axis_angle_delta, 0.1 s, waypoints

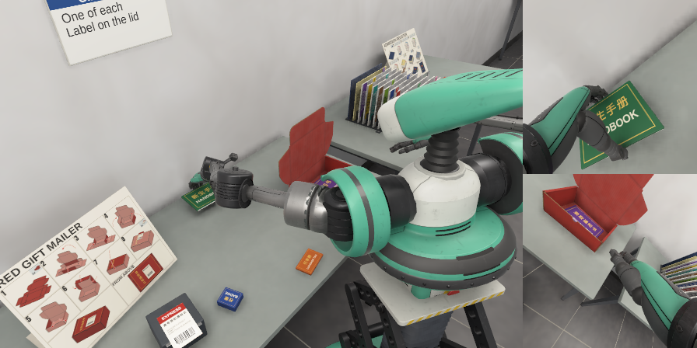R 446 -302 150, -5 -3 -100, 79 62 -6, 30, tips 55 104 74, 27 143 97, 5 154 102, -18 145 98, -40 123 85. L 665 470 42, 3 -3 -100, -90 -44 -1, 96, tips 15 14 121, 21 -111 121, 4 -112 121, -12 -111 119, -28 -106 101. Base. Camera -479 521 930, 79 -19 -59, -27 -96 -6

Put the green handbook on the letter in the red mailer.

right position: 0.0 0.0 0.0; rotation: 0.59 -0.06 0.81 0.9; gripper: 2.9; thumb: 0.1 0.0 0.0; index: 0.0 0.0 0.0; middle: 0.0 -0.1 0.0; ring: 0.0 0.0 0.0; little: 0.0 0.0 0.0
left position: 0.0 0.0 1.2; rotation: 0.19 -0.97 0.16 0.2; gripper: 9.5; thumb: -0.2 -1.2 0.2; index: 0.0 1.2 0.4; middle: 0.0 0.1 0.0; ring: 0.0 0.5 0.2; little: 0.0 0.0 0.0
base: 0.0 0.0 0.0
